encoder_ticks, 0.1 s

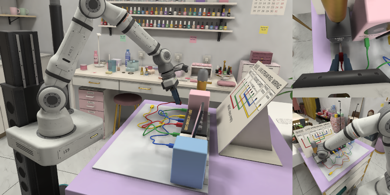R joints -51 21 109 -25 33 53, 453 401 56, 39 11 -91, 29 -96 0, 13. Torso joints 396. Camera 857 -530 412, -50 80 -32, 84 54 3
1470,2282,3291,1764,2421,2651,13,396

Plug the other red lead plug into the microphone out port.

1473,2287,3283,1768,2422,2644,0,396
